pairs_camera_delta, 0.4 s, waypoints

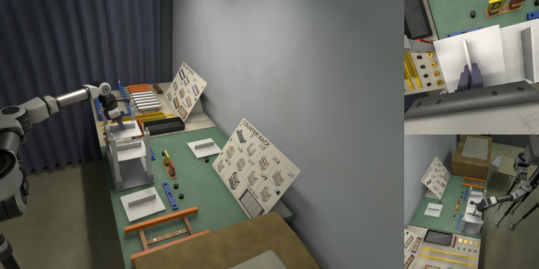R -389 -37 1320, 23 74 63, 40 51 -76, 6. Base. Camera 908, 6 -84 -55

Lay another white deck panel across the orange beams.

position x=-2 y=-1 z=+5 grip=-6 | base forward=+0 left=+0 turn_left=+0.0
